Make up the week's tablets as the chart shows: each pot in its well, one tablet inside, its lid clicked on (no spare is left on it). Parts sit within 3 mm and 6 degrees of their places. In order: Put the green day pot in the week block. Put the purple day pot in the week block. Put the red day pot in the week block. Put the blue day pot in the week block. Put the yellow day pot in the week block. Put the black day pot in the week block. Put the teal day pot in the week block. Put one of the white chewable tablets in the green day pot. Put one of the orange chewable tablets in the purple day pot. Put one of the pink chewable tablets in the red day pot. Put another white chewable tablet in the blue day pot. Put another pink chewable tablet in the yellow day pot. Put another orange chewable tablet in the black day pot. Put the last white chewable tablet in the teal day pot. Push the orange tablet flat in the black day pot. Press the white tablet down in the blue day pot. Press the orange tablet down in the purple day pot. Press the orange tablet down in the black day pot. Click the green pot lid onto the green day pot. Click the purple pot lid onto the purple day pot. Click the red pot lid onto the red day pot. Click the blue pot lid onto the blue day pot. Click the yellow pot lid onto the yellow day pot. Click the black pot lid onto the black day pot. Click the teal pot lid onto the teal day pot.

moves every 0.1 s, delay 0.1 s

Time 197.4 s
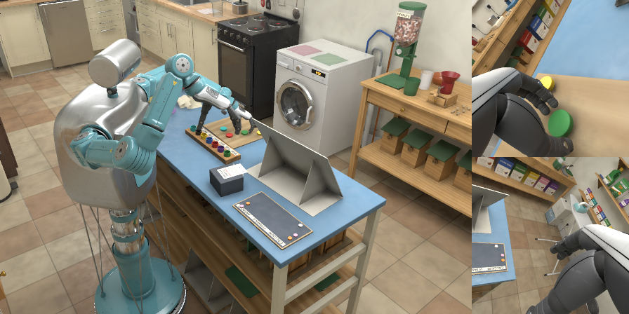C533 R489654523500600500599500486096t515488623i521606624m504606625e432656486 L512768722500600500400500497045t515484624i524423625m506423625e424686725

Lt500489500i500511500m500511500
Lt501493499i499503499m500503499
Lt502480494i498507497m500507496
Lt504467487i498513495m500513493
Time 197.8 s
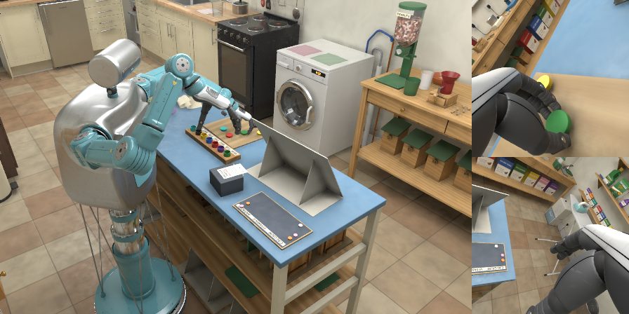C533 R489654523500600500599500486096t515488623i521606624m504606625e432656486 L512769721500600500400500497030t515478625i524432626m506432626e424687725

L500499500t503467487i498516495m500515493
L498494495500501500500t503466487i498520494m499518493
L496489488500502500500
L491486474500504500500
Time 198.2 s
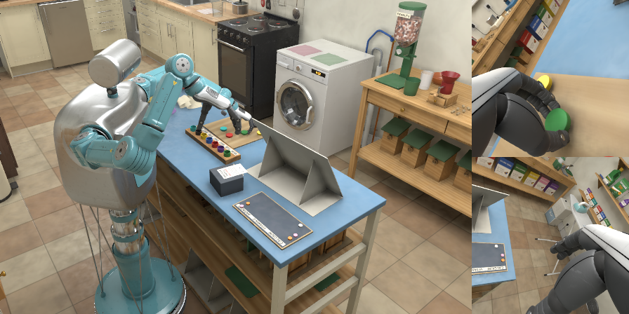C533 R489654523500600500599500486096t515488623i521606624m504606625e432656486 L511768721500600500400500498028t516474624i524431625m506431625e423686725

L486486462500506501500i497518494
L484487454500508501500
L482489451500509500500t503468488i497517495m501516494
L482491450499509500500
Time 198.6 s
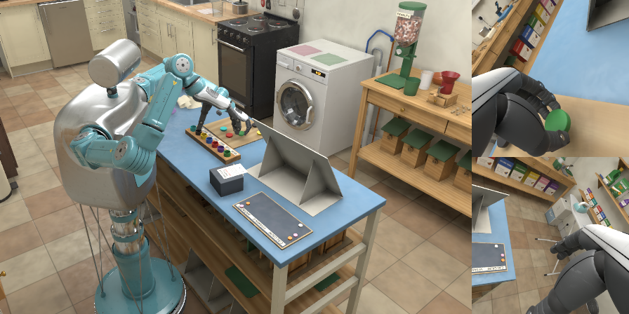C533 R489654523500600500599500486096t515488623i521606624m504606625e432656486 L506762706500600500400500506028t515475624i524432625m505432625e419685727

L481492449499509501500
L482493449500509501500
L482493449500508500500t503469489i498516495m499516494
L482494451499508500500e513499496
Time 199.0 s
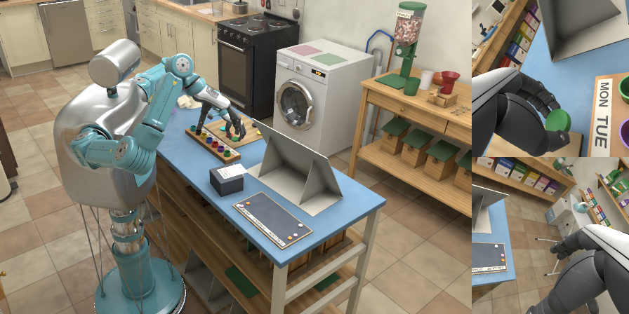C533 R489654523500600500599500486096t515488623i521606624m504606625e432656486 L499758684500600500402500519028t515475624i524432625m507432625e419685727

L484495455499508500500t503470489m499515494
L488496465500506500500
L491499477500504501500
L496500489t503471490i497515496
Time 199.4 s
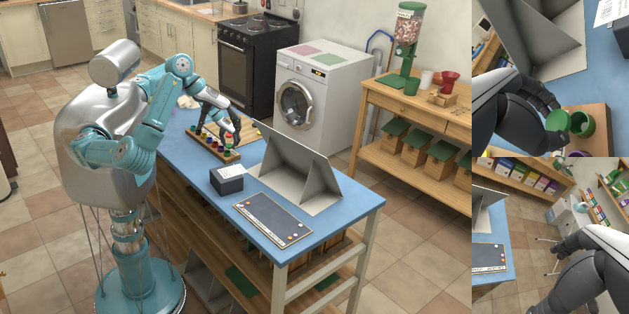C533 R489654523500600500599500486096t515488623i521606624m504606625e432656486 L492756666500600500404500529028t515475624i525432625m507431625e424684725

hold
hold
hold
L497504500
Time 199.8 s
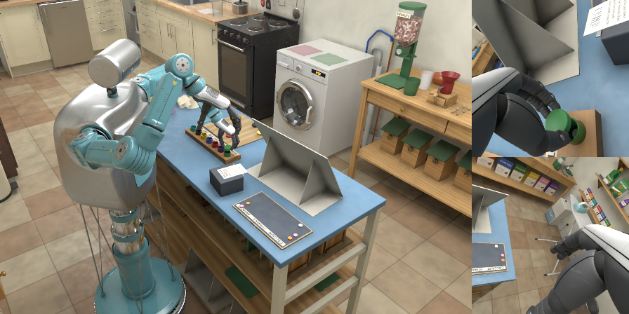C533 R489654523500600500599500486096t515488623i521606624m504606625e432656486 L491756663500600500405500531028t515475624i524431625m507431625e425685725

L496508499
L497509500
L499508500
L500508500
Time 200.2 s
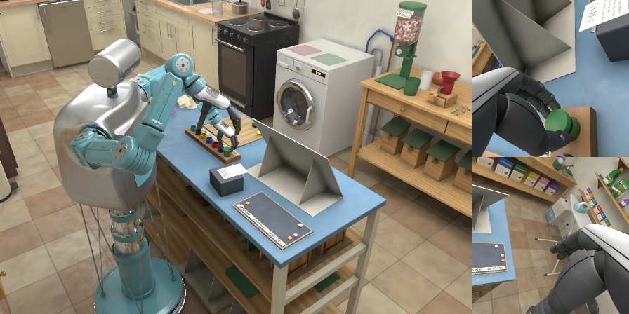C533 R489654523500600500599500486096t515488623i521606624m504606625e432656486 L490759663500600500405500531028t515475624i524431625m507431625e425685725

L500509500
L500508500
L500509501
L500510501
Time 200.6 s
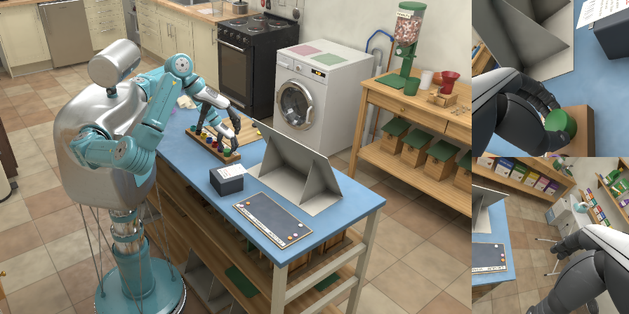C533 R489653523500600500599500486096t515488623i521606624m504606625e432656486 L490761662500600500405500531028t515475624i524432625m507432625e426686724

L499511501t503469489i498516496
L499510501t503467488i498516495m499515494
Lt504466487i498517495m499516494
Lt504465487
